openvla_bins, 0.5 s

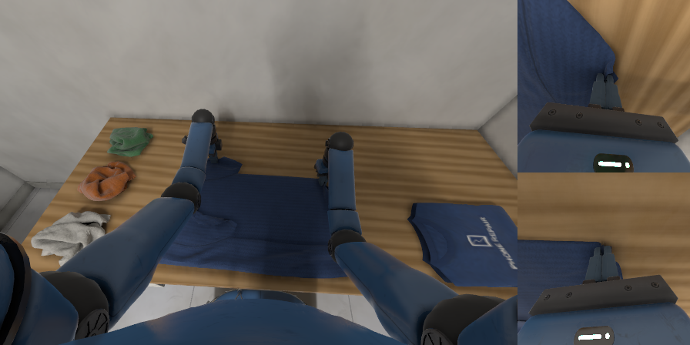R 262 36 855, 0 58 82, 99 -11 8, 5. L -196 -57 921, 0 58 82, 5 -82 58, 4. Base. Head 3 54. Camera 1531, 0 -58 -81

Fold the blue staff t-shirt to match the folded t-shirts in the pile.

127 124 118 133 114 108 0 128 119 111 141 127 129 7 128 128 128 128 128
